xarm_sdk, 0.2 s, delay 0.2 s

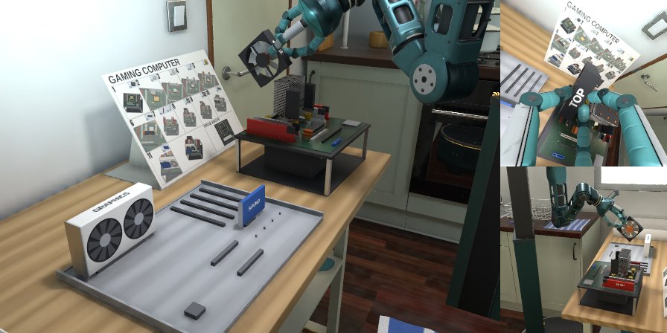R 357 -233 335, 65 -42 -64, -51 -86 5, 22, tips 0 -28 153, 13 8 149, -13 8 149. Base. Camera 434 757 488, -1 -91 -41, -100 1 0
arm.set_servo_cartesian([357.3, -232.6, 334.9, 175.5, -50.4, -27.1])
arm.set_gripper_position(128)
arm.move_thumb(0.0, -28.3, 152.7)
arm.move_index(13.0, 7.5, 149.4)
arm.move_middle(-13.1, 7.5, 148.9)
base.move(0.0, 0.0, 0.0)

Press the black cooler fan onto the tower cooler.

arm.set_servo_cartesian([335.1, -268.8, 362.2, 202.3, -32.1, -71.3])
arm.set_gripper_position(44)
arm.move_thumb(0.0, -4.3, 141.5)
arm.move_index(-4.1, -3.0, 137.7)
arm.move_middle(3.1, -2.2, 137.8)
base.move(0.1, 0.0, 0.0)
